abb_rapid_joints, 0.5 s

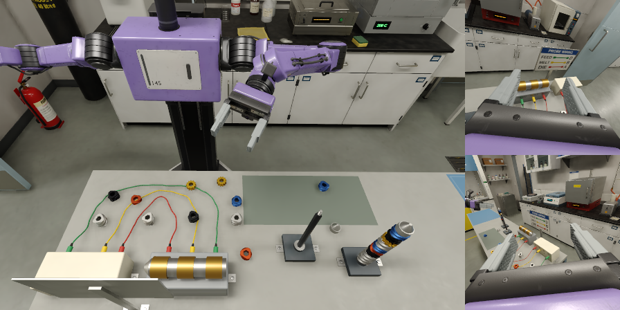R joints 140 106 75 89 -4 -89 147, 435 -500 1259, 65 76 -7, 76 -65 9, 94. L joints 135 89 66 137 56 45 36, 509 216 1185, 86 -42 -30, -40 -91 13, 75. Torso joints 731. Base. Camera 877 216 1562, -64 0 -76, -2 100 1
T_ROB_R: MoveAbsJ [140.3,106.5,74.9,89.1,-4.3,-89.4,146.5], vmax, fine, tool0;
T_ROB_R: g_MoveTo 94.0;
T_ROB_L: MoveAbsJ [135.4,88.6,65.6,137.2,56.3,45.1,35.5], vmax, fine, tool0;
T_ROB_L: g_MoveTo 75.3;
Set_torso [731.3];
Set_base [0.0,0.0,0.0];

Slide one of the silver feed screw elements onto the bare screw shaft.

T_ROB_R: MoveAbsJ [140.4,106.4,74.9,89.0,-4.2,-89.5,146.5], vmax, fine, tool0;
T_ROB_L: MoveAbsJ [122.7,66.8,63.7,133.7,40.8,36.2,53.9], vmax, fine, tool0;
T_ROB_L: g_MoveTo 71.3;
Set_base [-0.2,0.0,0.0];
